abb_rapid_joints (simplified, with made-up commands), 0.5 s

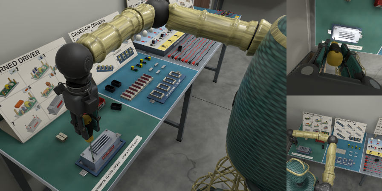R joints 95 -2 93 95 -85 -92 -74, 566 314 220, -1 0 -100, -16 -99 0, 31. Torso joints 637. Base. Camera 197 647 726, 37 -69 -62, -87 -49 3
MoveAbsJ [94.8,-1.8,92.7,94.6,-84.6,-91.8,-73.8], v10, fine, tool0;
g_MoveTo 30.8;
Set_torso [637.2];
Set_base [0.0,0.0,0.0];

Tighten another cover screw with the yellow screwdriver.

MoveAbsJ [93.7,-1.8,93.9,94.8,-85.7,-93.0,-132.0], v10, fine, tool0;
g_MoveTo 25.5;
Set_torso [636.3];
